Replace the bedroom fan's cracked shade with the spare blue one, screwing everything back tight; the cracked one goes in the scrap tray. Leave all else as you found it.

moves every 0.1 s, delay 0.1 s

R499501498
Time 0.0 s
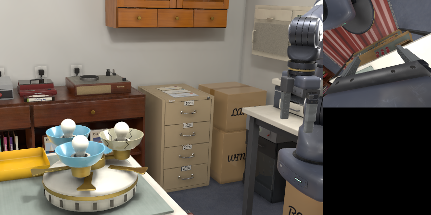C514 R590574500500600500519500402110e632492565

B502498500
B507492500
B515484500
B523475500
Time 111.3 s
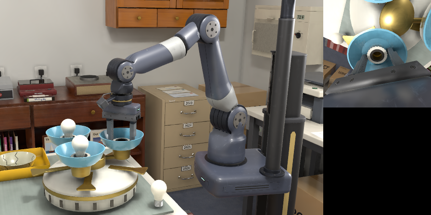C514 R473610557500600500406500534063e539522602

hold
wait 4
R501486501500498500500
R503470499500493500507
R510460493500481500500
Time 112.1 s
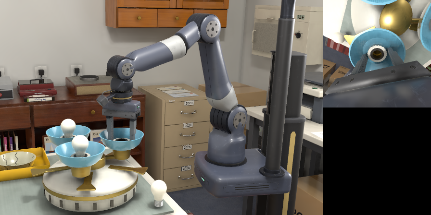C514 R474603557500600500404500530065e540521604

R519461484500468500500
R531476473500459500500
R538496465500455500500
R540514464500454500500
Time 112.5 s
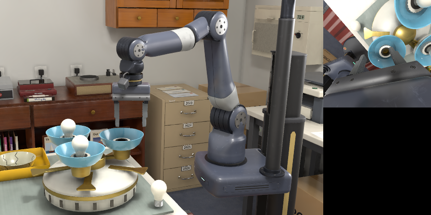C514 R485593545499600500404500473070e547519602

R537526467500454499500
R533536470500453499500
R528540474499455500500
R521542481499460500500
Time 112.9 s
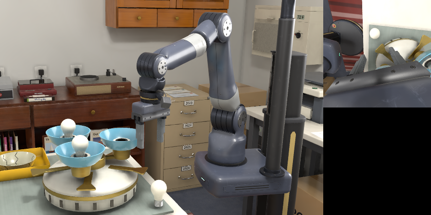C514 R500606531499600501443500418070e548521596

R514540488499467499500
R508535494500477499500
R503526498500486500500
R501514500
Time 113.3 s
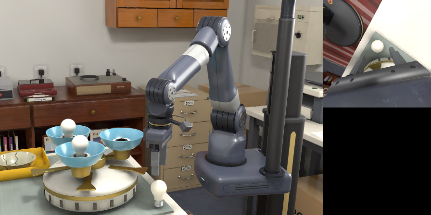C514 R504621528500600501476500403070e546524590

hold
hold
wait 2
R500512501
R500523501
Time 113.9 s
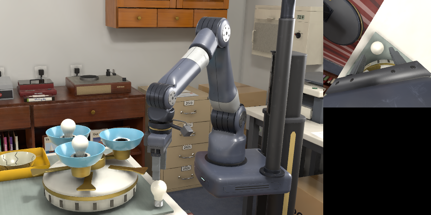C514 R504622527500600500477500403070e545524589

R501528501
R501527501
R501524500
R500518500
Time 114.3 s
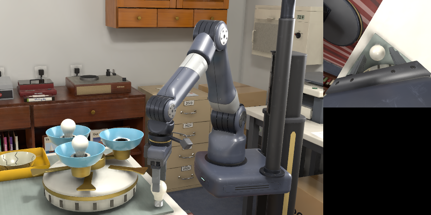C514 R504635527500600500477500403070e543527584

R500510501
hold
hold
R501500501500499500471
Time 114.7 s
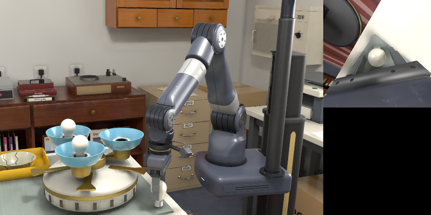C514 R504638527500600500477500403070e542528583

hold
hold
hold
hold
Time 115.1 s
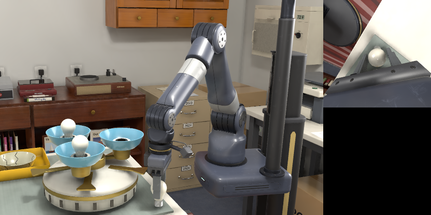C514 R504638527500600500478500402046e542528583

hold
hold
R500500501499500500494
hold
hold
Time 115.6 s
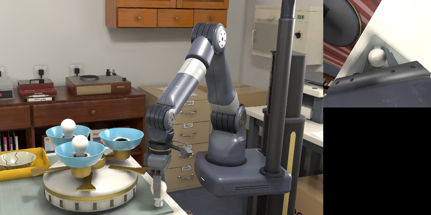C514 R504637528500600500478500402045e542528584

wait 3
R500486501
R500471501500498500500
R499461502500484500500
R498460503500469500500
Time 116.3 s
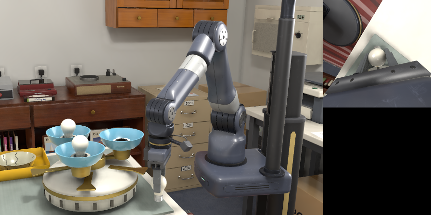C514 R504629528500600500482500402045e545525588

R497463504500458500500
R496467505500452500500
R494469507501450500500
R493470508501450500500
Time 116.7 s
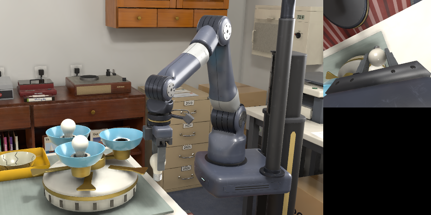C514 R502613529500600500545500411045e548521594

R492471509500450500500
R491472510500450500500
R490472511500450500500
R490473511500451500500
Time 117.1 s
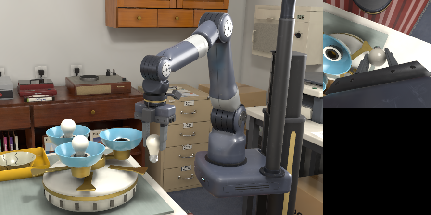C514 R498600533500600500593500465045e549520598

R489474511500452500500
R488475512500452501500
R487476514500452501500
R486478515500452500500
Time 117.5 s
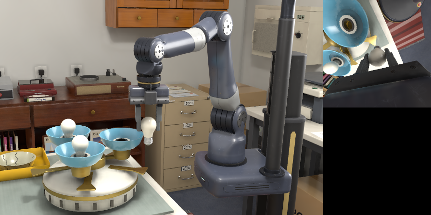C514 R493587538500600500590500543045e549519602

R484482516500452500500
R482486518500454500500
R480491519500454500500
R480498520500454500500
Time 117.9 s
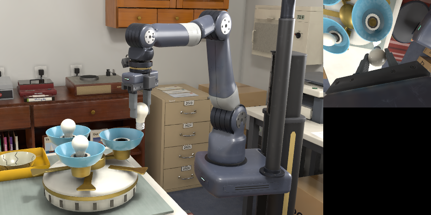C514 R485581546500600500541500591045e547519604

R480505520500454501500
R480510520500455501500
R480516520500460500500
R481521519500469500500
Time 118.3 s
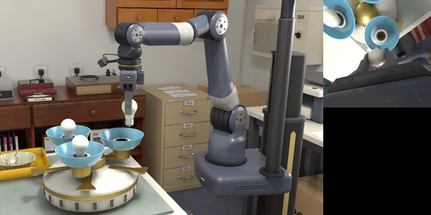C514 R476584554501600500478500597045e544519605

R488524512500481501500
R497523505
R501515501
R501505501500500500500
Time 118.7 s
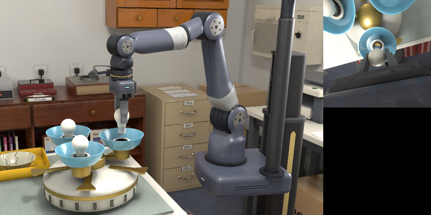C514 R473593557500600500462500592045e542520605

hold
hold
R500504500
R499509500
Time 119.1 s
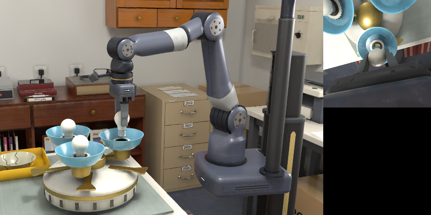C514 R473594557500600500462500592045e542520605

R499511500
R500510501
R500509501
R501509501
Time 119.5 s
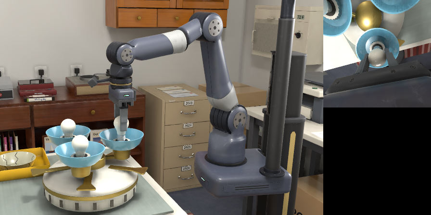C514 R473598557500600500462500592045e541520604

R500506501
hold
hold
R500500501500523500500
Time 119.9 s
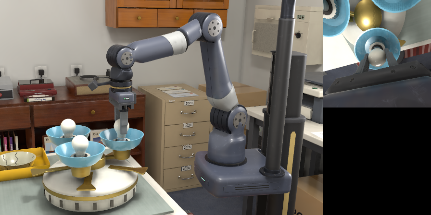C514 R473599557500600500465500594045e541521604

R500501501500546500500
R500501500500555500500
R501501500500556500500
R501501500500557500500
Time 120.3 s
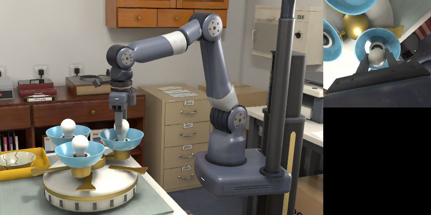C514 R473599557500600500535500594045e541520604

R501500500500556500500
R501500499500556500500
R500500499500555500500
R500500499500556500500
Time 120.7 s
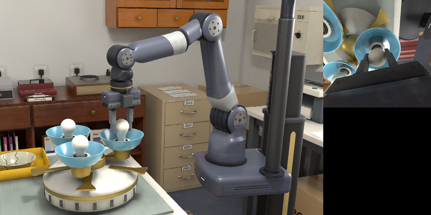C514 R473600557500600500596500527045e541520604

R500500499500556500500
R500500499500556500500
R500500499500556500500
R499500499500556500500
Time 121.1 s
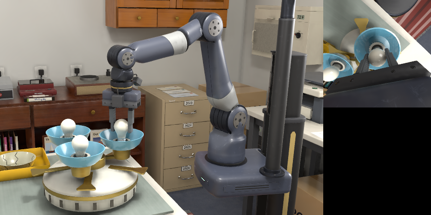C514 R473600557500600500590500456045e541520604

R499500499500556500500
R499500499500556501500
R498500499500556501500
R498500499500556501500
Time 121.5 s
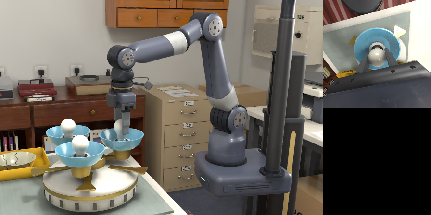C514 R474600557501600500517500401045e541520604

R498500500500556501500
R498500500500555501500
R498500500500556501500
R498500501500556501500
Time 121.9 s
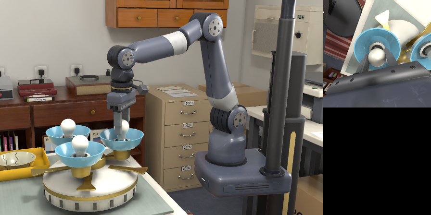C514 R474600557500600500438500421045e541520604

R498500501500555501500
R498500501500556501500
R499500501500557500500
R499500502500556500500
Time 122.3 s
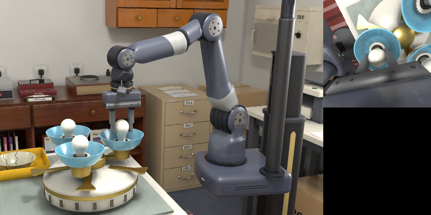C514 R473600557500600500400500493045e541520604

R499500502500555500500
R500500502500556500500
R500500502500552500512
R500500502500533500500
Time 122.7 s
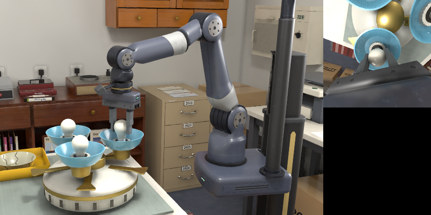C514 R473600557500600500419500559052e541520604

hold
R501501501500502500500
R501501501500496500500
R501500500500477500500
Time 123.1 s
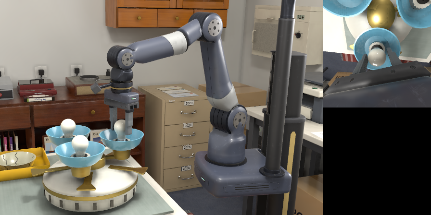C514 R473600557500600500425500566057e541520604

R500500500500456500500
R500501501500445500500
R501501502500444500500
R501501501500444500500
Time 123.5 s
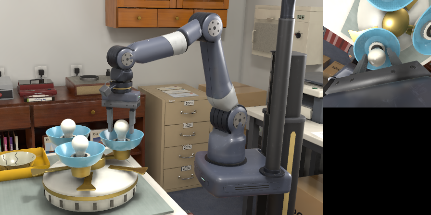C514 R473600557500600500400500499057e541520604

R501501501500444500500
R500501501500445500500
R500500501500445500500
R500500501500444500500
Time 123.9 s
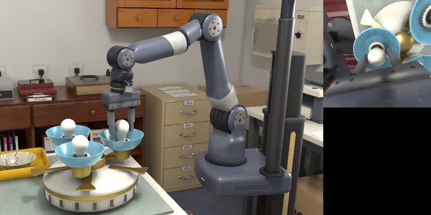C514 R473600557500600500433500425057e541520604

R501501501500444500500
R501501501500444500500
R501500501500444500500
R500500501500444500500
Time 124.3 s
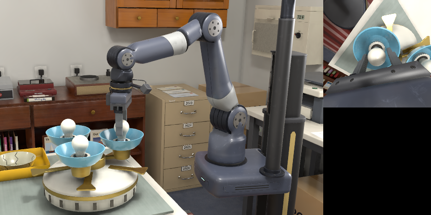C514 R473600557500600500521500402057e541520604

R500501501500444500500
R500501501500444500500
R501501501500444500500
R501501501500444500500
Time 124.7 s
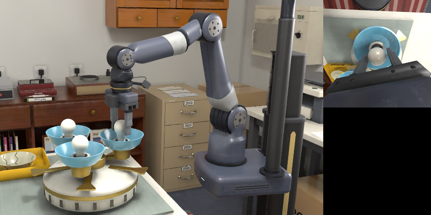C514 R473600557500600500581500442057e541520604

R501500501500444500500
R500500501500444500500
R500501501500444500500
R500501501500444500500
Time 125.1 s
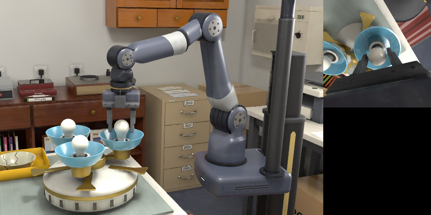C514 R473600557500600500595500531057e541521604

R501501501500444500500
R501500501500444500500
R501500501500444500500
R500501501500444500500
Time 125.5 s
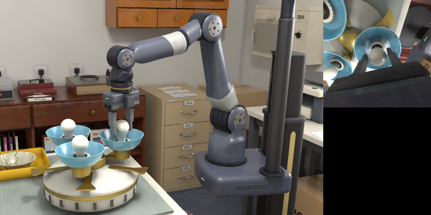C514 R473600557500600500550500587057e541520604

R500501501500445500500
R500501501500444500500
R501500501499447500500
R501500501499467500500
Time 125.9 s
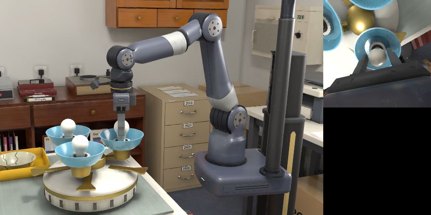C514 R473600557500600500465500594057e541520604

hold
R500501501
R500501501500500500484
hold
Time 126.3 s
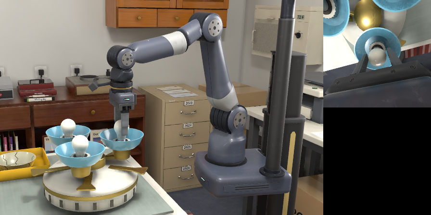C514 R473600557500600500462500592054e541520604

hold
hold
hold
R501501500500500500493
R501501500500500500504
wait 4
R501501501500523500500
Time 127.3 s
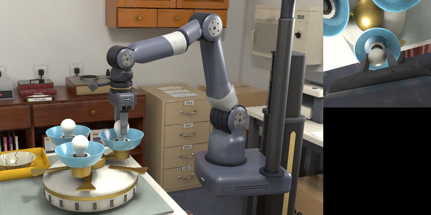C514 R473600557500600500461500592046e541520604

R501501501500547500500
R501501500500556500500
R501501500500556500500
R501501500500556500500
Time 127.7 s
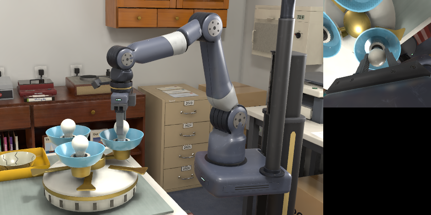C514 R473600557500600500525500597046e541520604

R501501500500557500500
R501501499500556500500
R500501499500555500500
R500501499500556500500
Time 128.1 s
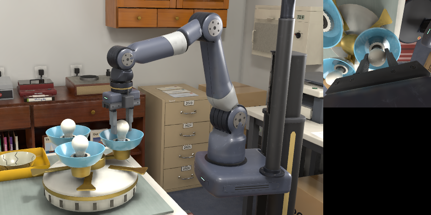C514 R473600557500600500589500546046e541520604

R500501499500556500500
R500501499500556500500
R499501499500557500500
R499501499499556500500
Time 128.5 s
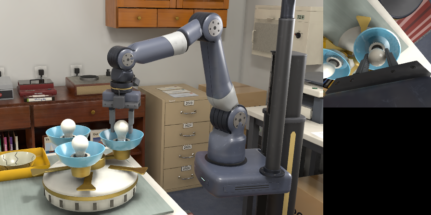C514 R474600557500600500594500465046e541520604

R499501499499555501500
R499501499500556501500
R499501500499556500500
R498501500499556501500
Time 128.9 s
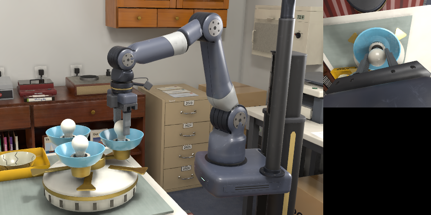C514 R474600557500600500538500407046e541520604

R498501500500557501500
R498501500500557500500
R499501501500556500500
R499501501500556501500
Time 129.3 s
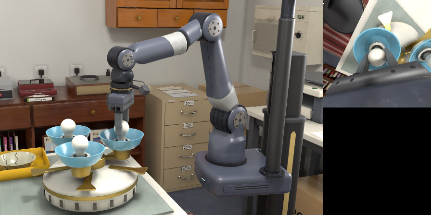C514 R474601557501600500447500415046e541521604

R499501501500556501500
R499501501500556501500
R499500501500556500500
R499500501500556500500
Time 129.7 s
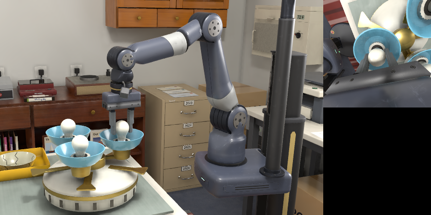C514 R473601557500600500404500473046e540521604

R500500502500556501500
R500500502500556501500
R500500501500552500512
R500500501500533500500
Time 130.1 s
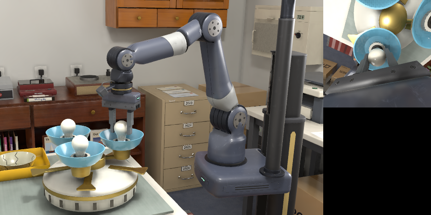C514 R473601557500600500415500552046e540521604

hold
R501501501
R501501501500496500500
R501501501500477500500
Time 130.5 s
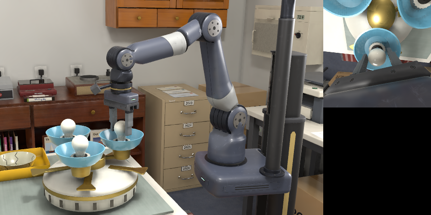C514 R473601557500600500425500566058e540521604

R501501501500456500500
R501501501500445500500
R500501501500444500500
R500500501500444500500
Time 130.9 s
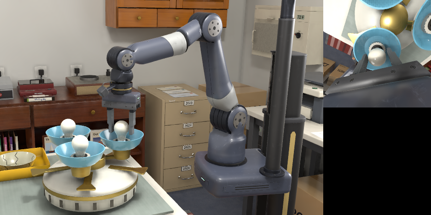C514 R473601557500600500400500510058e540521604

R500500501500444500500
R501501501500444500500
R501501501500444500500
R501501501500444500500
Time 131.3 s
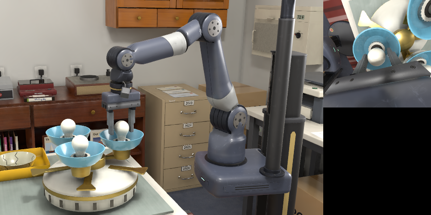C514 R473601557500600500434500425058e541521604

R500500501499444500500
R500500501500444500500
R500501501500444500500
R501501501500444500500
